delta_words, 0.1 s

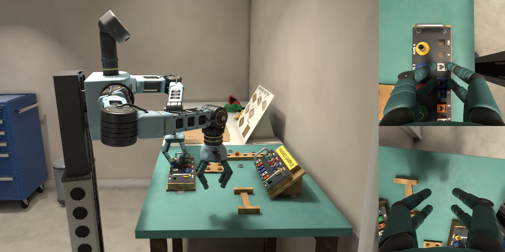R 67 450 964, 0 100 0, -100 0 -8, 38, tips 18 -27 131, 19 27 131, -19 26 131, -19 -26 131. L -72 485 1256, -1 91 -42, -100 0 2, 15, tips 19 16 131, 19 -16 131, -19 -17 131, -19 17 131. Base. Camera 561, -1 26 97, 100 3 0

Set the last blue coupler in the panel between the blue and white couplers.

R right 0 open 1t500500500i500501500m500500500r500500500 L down 1 tipaway 0 open 1t500500500i500500500m500510497r500490497 B500500500
